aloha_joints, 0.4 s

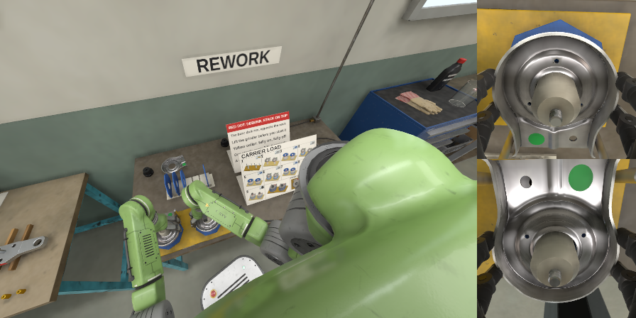R joints -24 -39 73 60 141 115 -87, 377 -65 83, 0 -1 -100, -28 -96 1, 110, tips 18 -64 147, 18 62 147, -18 62 147, -18 -63 147. L joints -13 -9 27 88 129 135 35, 433 119 83, -1 0 -100, 29 96 0, 109, tips 18 62 147, 18 -63 147, -18 -64 148, -18 62 147. Torso joints 835. Base. Camera 94 -42 854, 49 -35 -80, -57 -82 0
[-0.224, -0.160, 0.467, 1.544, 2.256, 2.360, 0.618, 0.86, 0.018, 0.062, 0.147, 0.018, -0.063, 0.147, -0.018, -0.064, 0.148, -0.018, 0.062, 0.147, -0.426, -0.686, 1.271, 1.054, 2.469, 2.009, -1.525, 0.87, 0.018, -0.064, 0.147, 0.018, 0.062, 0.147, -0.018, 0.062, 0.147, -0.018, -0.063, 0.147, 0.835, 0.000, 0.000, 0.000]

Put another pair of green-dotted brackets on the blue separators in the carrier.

[-0.224, -0.141, 0.398, 1.533, 2.335, 2.242, 0.697, 0.75, 0.018, 0.043, 0.149, 0.020, -0.032, 0.149, -0.016, -0.036, 0.150, -0.016, 0.030, 0.148, -0.426, -0.654, 1.201, 1.042, 2.510, 1.929, -1.483, 0.75, 0.017, -0.044, 0.149, 0.020, 0.032, 0.148, -0.016, 0.032, 0.148, -0.016, -0.030, 0.149, 0.835, 0.000, 0.000, 0.000]
